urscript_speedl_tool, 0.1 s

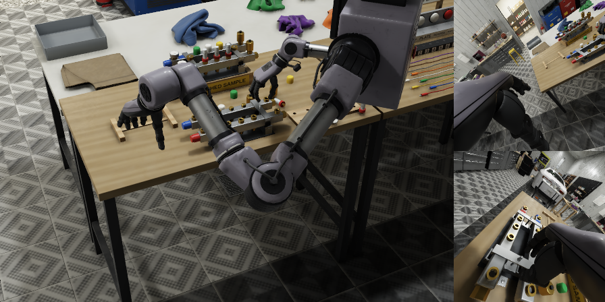R 133 1215 1899, -3 100 -2, -96 -3 -29, 32, tips 15 23 124, 23 71 125, 5 71 125, -11 40 65, -27 38 59. L -198 877 1204, 0 100 0, 56 0 -83, 96, tips 15 12 123, 26 -105 124, 5 -106 125, -16 -106 122, -40 -102 103. Base. Camera 1335, 0 61 79, 100 1 0

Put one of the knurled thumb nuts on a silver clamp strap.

speedl(in_tool([-0.051, -0.110, -0.008, 0.02, 0.00, 1.15]), a=5) # right
rq_move(133) # right
set_thumb([0.000, 0.000, 0.000]) # right
set_index([0.000, 0.000, 0.000]) # right
set_middle([0.000, 0.000, 0.000]) # right
set_ring([0.000, 0.000, 0.000]) # right
set_little([0.000, 0.000, 0.000]) # right
speedl(in_tool([0.000, 0.000, 0.000, 0.00, 0.00, 0.00]), a=5) # left
rq_move(0) # left
set_thumb([0.000, 0.000, 0.000]) # left
set_index([0.000, 0.000, 0.000]) # left
set_middle([0.000, 0.000, 0.000]) # left
set_ring([0.000, 0.000, 0.000]) # left
set_little([0.000, 0.000, 0.000]) # left
set_base([0.000, 0.000, 0.00])
